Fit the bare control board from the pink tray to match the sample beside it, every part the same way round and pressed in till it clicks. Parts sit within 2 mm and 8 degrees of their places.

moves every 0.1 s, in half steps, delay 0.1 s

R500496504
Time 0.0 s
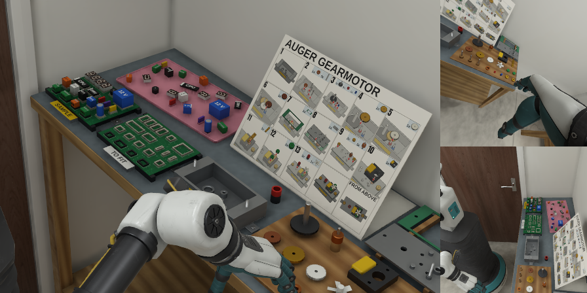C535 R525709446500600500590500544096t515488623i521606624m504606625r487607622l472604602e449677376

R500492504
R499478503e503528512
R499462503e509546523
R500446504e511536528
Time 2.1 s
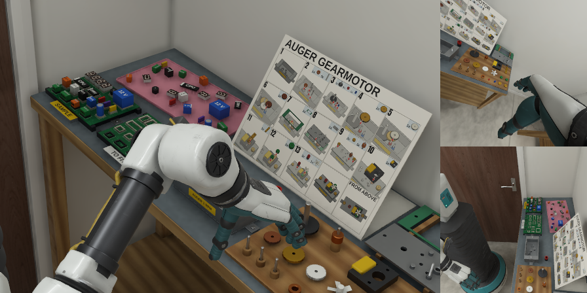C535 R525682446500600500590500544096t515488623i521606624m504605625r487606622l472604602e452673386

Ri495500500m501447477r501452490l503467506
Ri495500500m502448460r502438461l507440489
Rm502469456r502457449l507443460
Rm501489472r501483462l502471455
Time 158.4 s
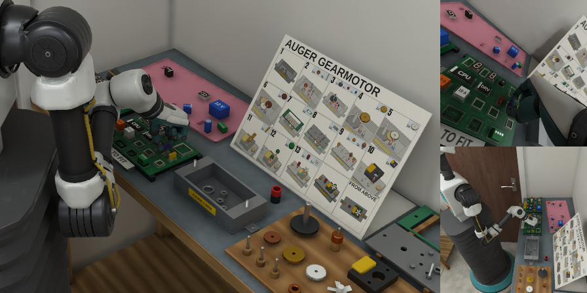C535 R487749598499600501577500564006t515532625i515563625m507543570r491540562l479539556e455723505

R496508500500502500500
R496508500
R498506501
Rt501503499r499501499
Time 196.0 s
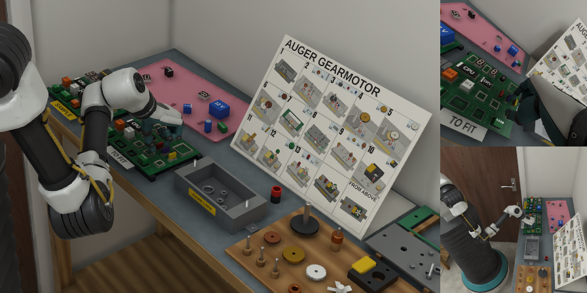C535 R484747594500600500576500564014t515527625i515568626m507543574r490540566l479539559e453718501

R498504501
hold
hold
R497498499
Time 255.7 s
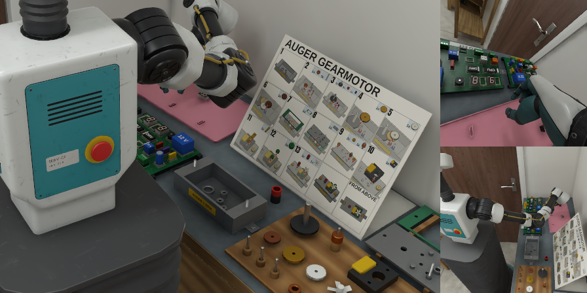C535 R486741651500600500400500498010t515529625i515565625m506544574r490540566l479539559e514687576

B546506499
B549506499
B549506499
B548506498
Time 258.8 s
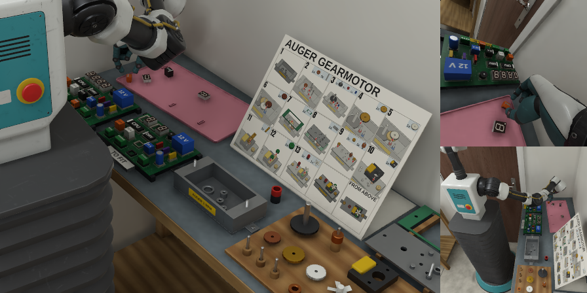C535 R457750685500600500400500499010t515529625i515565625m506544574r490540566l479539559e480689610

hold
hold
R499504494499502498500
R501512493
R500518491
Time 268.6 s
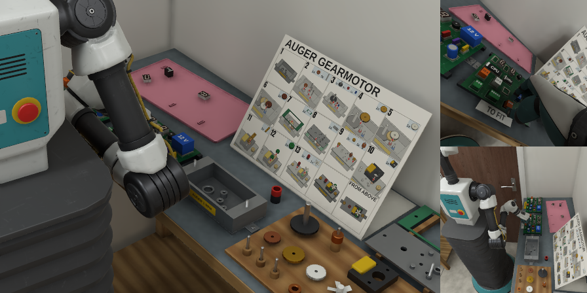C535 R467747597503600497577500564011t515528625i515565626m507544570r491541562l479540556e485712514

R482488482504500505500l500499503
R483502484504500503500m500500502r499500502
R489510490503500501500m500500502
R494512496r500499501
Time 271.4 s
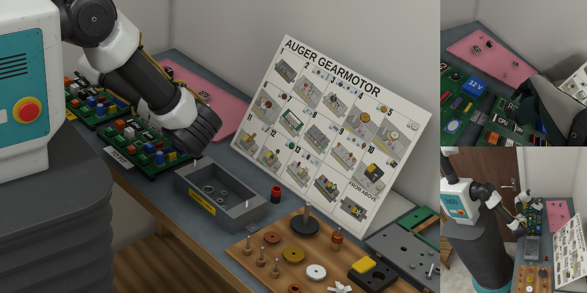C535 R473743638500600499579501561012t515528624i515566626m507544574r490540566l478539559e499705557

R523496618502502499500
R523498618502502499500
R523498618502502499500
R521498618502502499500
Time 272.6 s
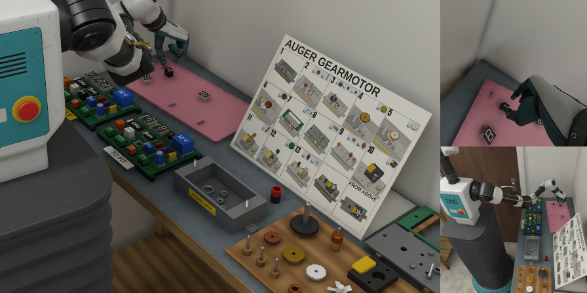C535 R484747695500600499582501558012t515528624i515566626m507544574r490540566l478539559e464694599

R497508495502500499500
hold
hold
hold
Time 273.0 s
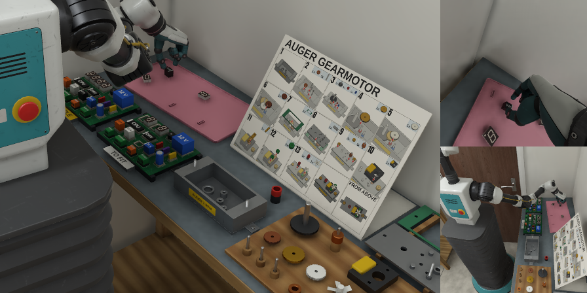C535 R484749694500600500582500558012t515528624i515566626m507544574r490540566l478539559e463695598

hold
hold
hold
R501494493
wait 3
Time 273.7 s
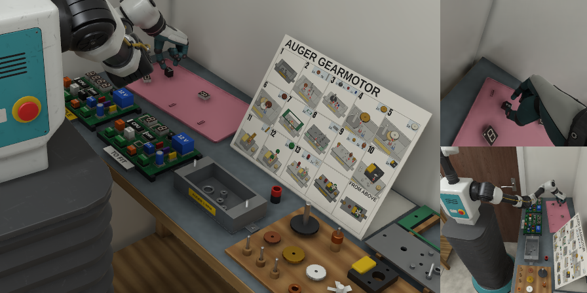C535 R485749694500600499582500558012t515528624i515566626m507544574r490540566l478539559e464695598

R498504496500496500500
R497512495500492500500
R497520495500492500500
R498518496t500504501i501493500
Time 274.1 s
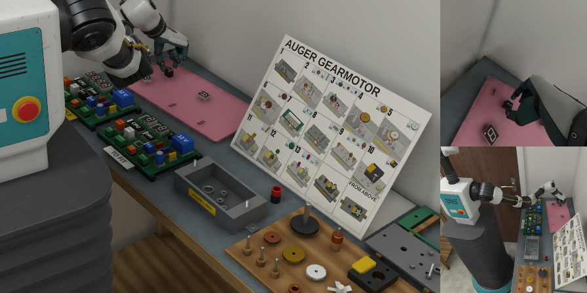C535 R484752694500600499579500561012t515528624i515566626m507544574r490540566l478539559e464696597

R498512496
Rt500504500i501493500
R500498496t500506500i501495500
Rt500504499i500495499
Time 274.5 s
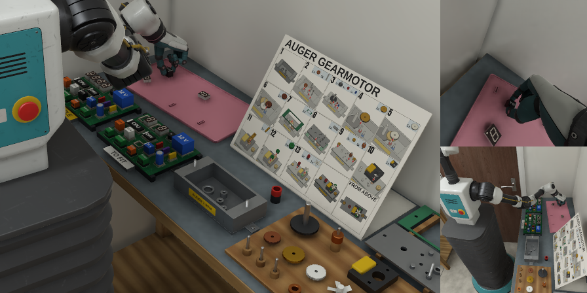C535 R484754694500600500579500561006t515531625i516560627m507544574r490540566l478539559e463696597

Rt500506498i501493497m500499497r500501498l501500498
Rm500500497r500500497
Rm500500497r500500497l501500497
Ri501495499m500500497r500500497
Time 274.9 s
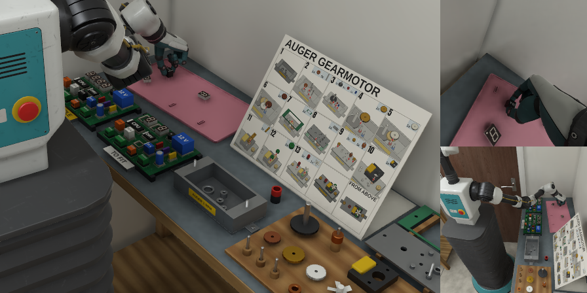C535 R484754694500600499579500561005t515531624i516559625m507544571r490540563l479539557e463696597

hold
R499496498m500500497r500501498l500501498
hold
hold
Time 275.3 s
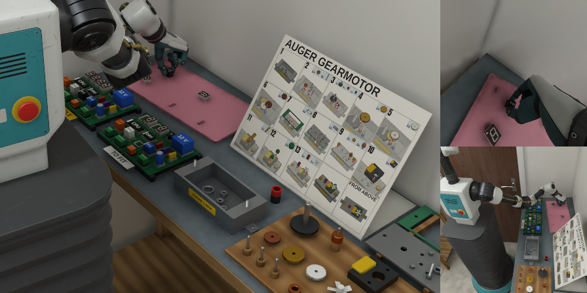C535 R484754694500600499579500561005t515532624i516559626m507544568r490541561l479540555e463696598

hold
R498488496
R498478496500498500500
R494458492502492499500
R484444485502480499500t502505499
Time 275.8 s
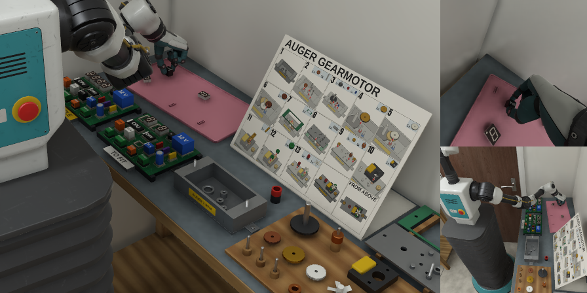C535 R484752694500600499579500562005t515532624i516559626m507544568r490541560l479540555e465697596

R467440473500462500500
R454446464500446500500
R440462458498430501500
R434478454498422501500
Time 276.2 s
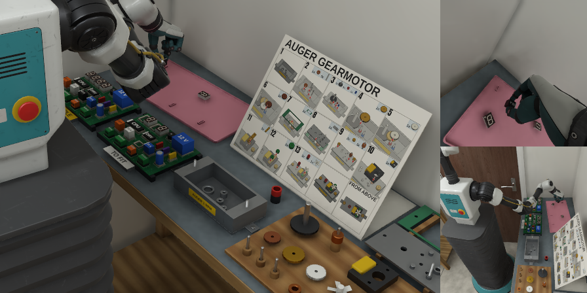C535 R477741688501600500558499582005t516531624i516559626m507544568r490541560l479540555e479701587

R433490452499420503500
R432494450501420502500
R430496451501418502500
R430498451499418503500
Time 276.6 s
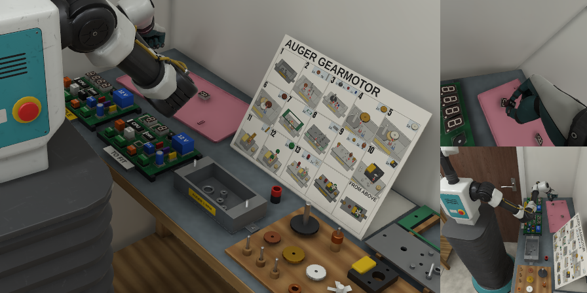C535 R464739679501600500506500600005t516531624i516559626m507544568r490541560l479540555e492700578

R434498454499422503500
R439498460498430501500
R455502471500448500500
R469506482501466502500
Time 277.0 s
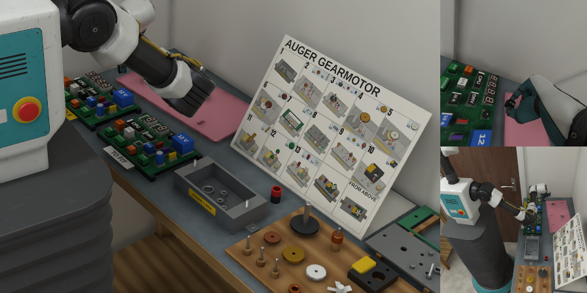C535 R451740670501600499455501589005t516531624i516559626m507544568r490541560l479540555e497697576

R485506492501484502500
hold
hold
hold
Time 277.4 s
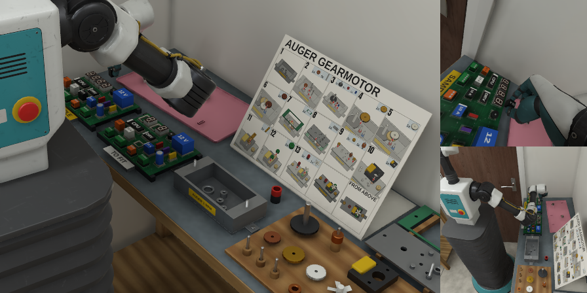C535 R449741668500600500446500584005t516531624i516559626m507544568r490541560l479540555e497697576

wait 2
R498498501
R498498501500498500500
hold
R497496499500500500500
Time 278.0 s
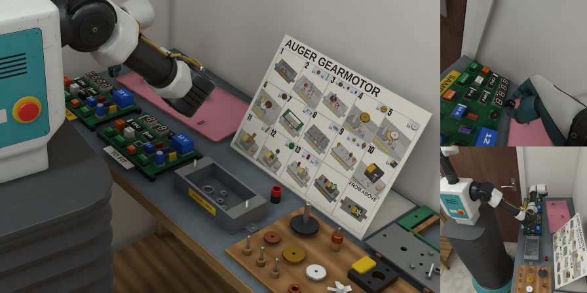C535 R449741669500600500446500584005t516531624i516559626m507544568r490541560l479540555e497697576

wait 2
B498499496
B493493485
B486486470
B481481459
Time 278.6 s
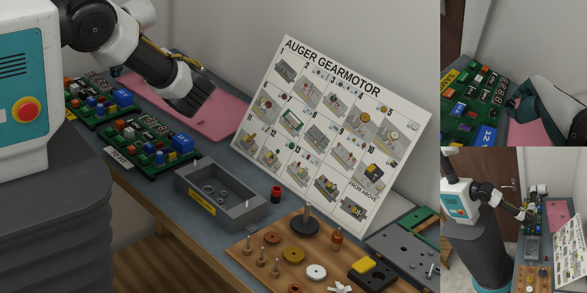C535 R454741668501600500448501585005t516531624i516559626m507544568r490541560l479540555e503697572

B479479455
B482482462
B489488475
hold
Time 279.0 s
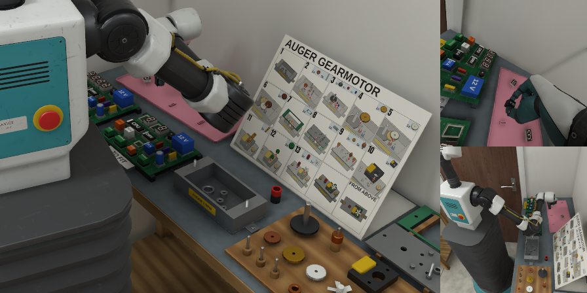C535 R485741659499600500458500591005t516531624i516559626m507544568r490541560l479540555e519697560

hold
hold
hold
hold
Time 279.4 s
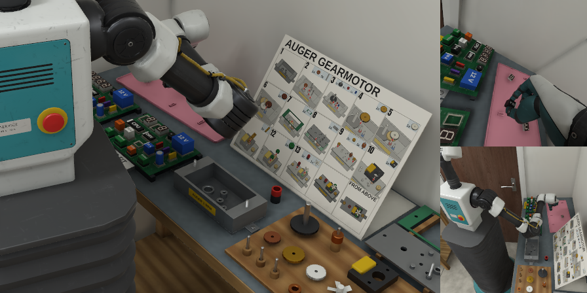C535 R484741659500600500459500591005t516531624i516559626m507544568r490541560l479540555e519697560

R509498496t500505499i501494498
hold
hold
hold
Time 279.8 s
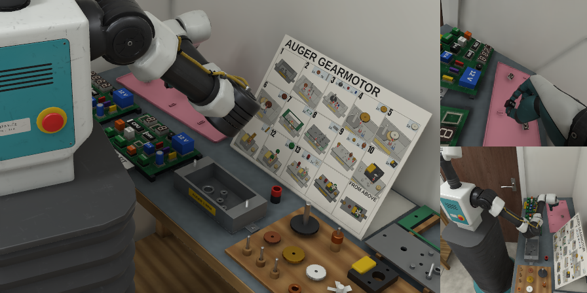C535 R486741658500600500459500591005t515531625i516559626m507544568r490541560l479540555e519697560

hold
R497492493500490500500
R495486485500478500500
R492486469500458500500
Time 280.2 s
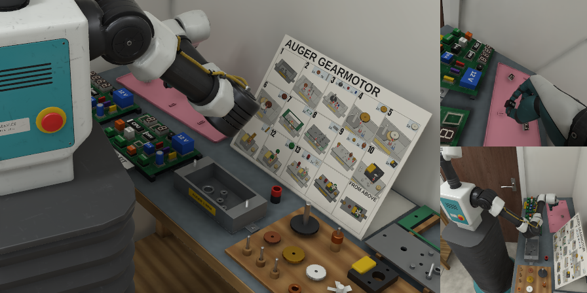C535 R485741658500600500455500589005t515531625i516558626m507544568r490541560l479540555e521695560

R487492455500440500500
R484496443500426500500
R479496437499420503500
R476496432498416501500
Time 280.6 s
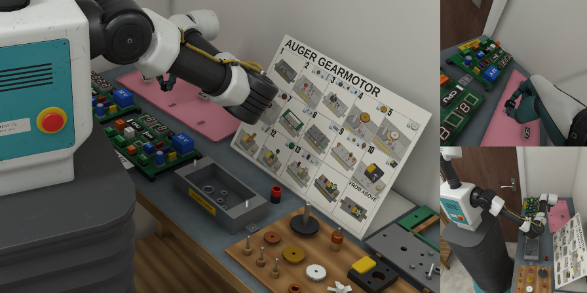C535 R483740649500600500422500563005t515531625i516558626m507544568r490541560l479540555e530685560

R477496429498414501500
R475496423498414501500
R475496419498414501500
R472496409498414501500
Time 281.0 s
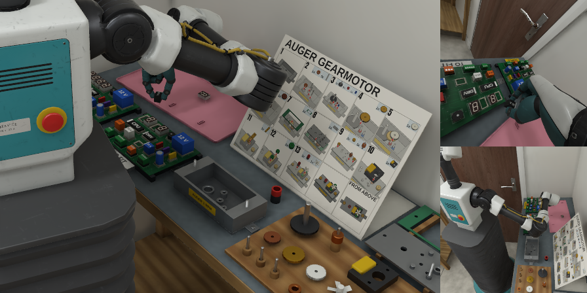C535 R478740634500600500400500509005t515531625i516558626m507544568r490541560l479540555e531682561

R470498404498416501500
R469504397498422501500
R471512401498430501500
R476524423497450499500
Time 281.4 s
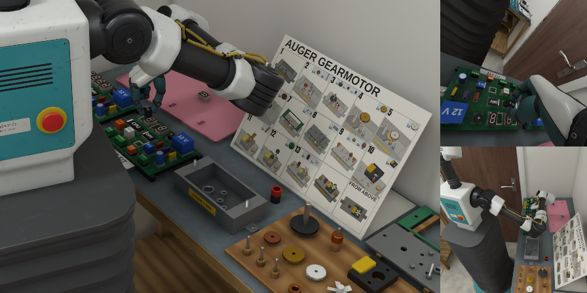C535 R473740615500600500411500454005t515531625i516558626m507544568r490541560l479540555e529687559

R484536448497468499500
R490534474
R496524491
R497510499
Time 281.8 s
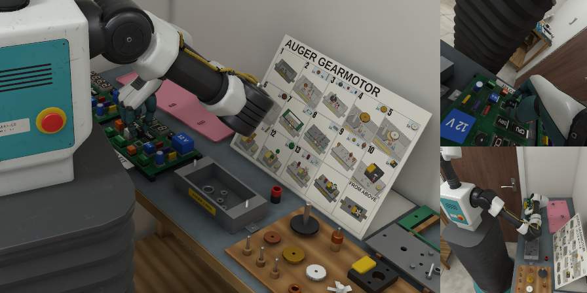C535 R470747606500600499422500438005t515531625i516558626m507544568r490541560l479540555e524695555

hold
hold
hold
R497498499
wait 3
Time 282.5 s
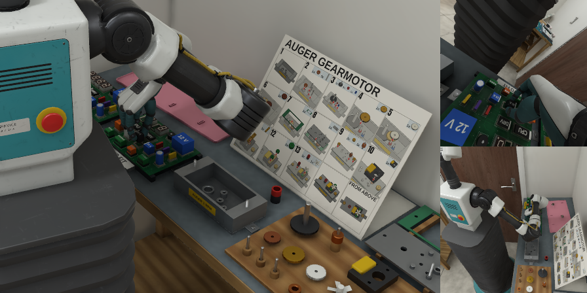C535 R470748606500600499422500438005t515531625i516558626m507544568r490541560l479540555e524695555

R499500498503498501500
R499502498505496502500
R499506498504496500500
R499506498
R497508499
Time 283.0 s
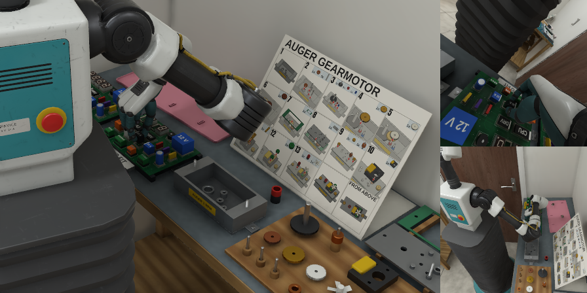C535 R470749605500600501423501436005t515531625i516558626m507544568r490541560l479540555e524696554

R497506499
hold
hold
R500502500t502510497i501492497
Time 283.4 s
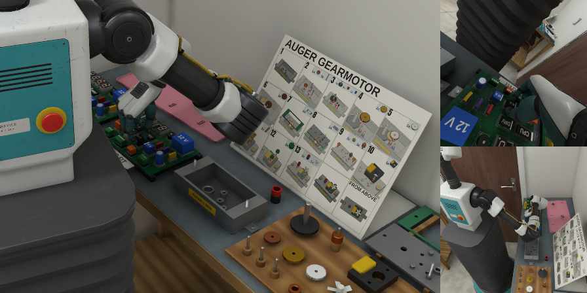C535 R470750605500600501423501436005t515531625i516558626m507544568r490541560l479540555e523697553

R500504500t503521493i503481492
R500508500t505533485i506469484m500500499r500501499l500500499
R499512498t505538481i507464479m500500497r500501498l500501498
R499516498r500501497
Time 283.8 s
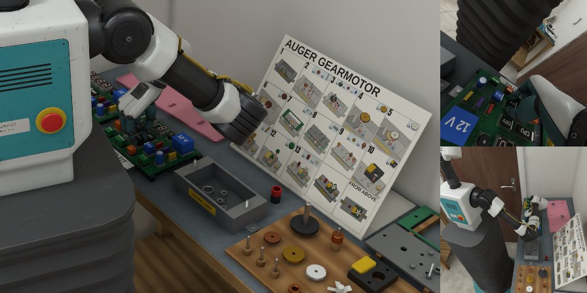C535 R470751605500600502423501436003t516533624i516558625m507544567r490542559l478541554e523697553

R499522498m500500497l500501498
R500526500t504537482m500501498r500501498
R500528500
hold
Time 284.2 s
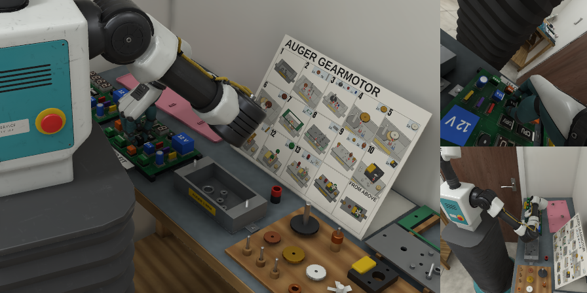C535 R470752605500600502423501436003t515533624i516557625m507545564r490543557l478542552e522698553

hold
R499512498
R497502499t503529488i505472487r500500499l500500499
R498500501t501510497i502490497l500500499
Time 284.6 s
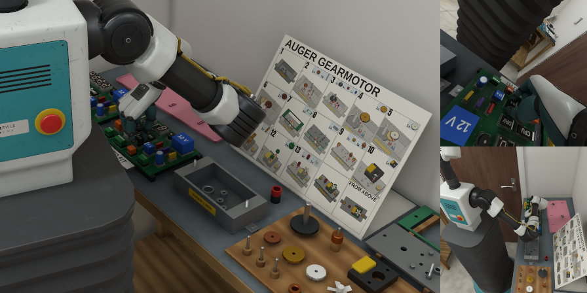C535 R471751605500600502423501436003t515533624i516558625m507545563r490543557l478542551e522698553

R500500500t500499500i500501500r500500501l500500501
R500498500t500497500i500502500r500500501l500500501
R498496501t500495500i499503499
R498490501
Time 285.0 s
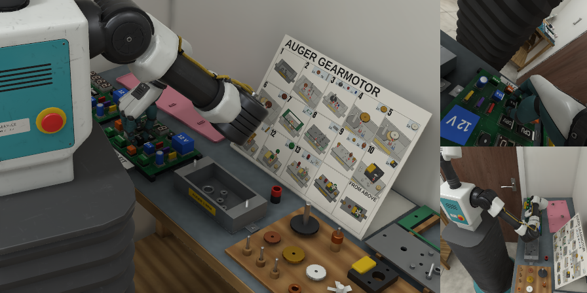C535 R471751606500600501423501436008t515530624i516561625m507545563r490543557l478542552e523697553

R497480499t500495500i499505500m500500501
R497466499t500493500i500509500m500499505r500498503l501499503
R498456501i500508500m500500505r500497504l500499503
R503462505500504500500m499499506r500498506l501498505
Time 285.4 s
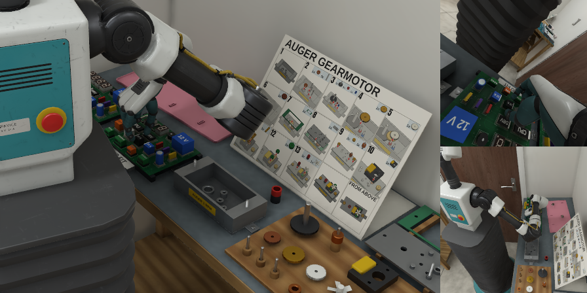C535 R471746606500600501423501436019t515523624i516570625m507544567r490541560l478541554e526692555

R508474516500512500500m499500505r500500505l500500503
R522488536500526500500m500499505l500500502
R536494561500540500500r500500502l500500502
R550498582500554500500m500500502r500500502
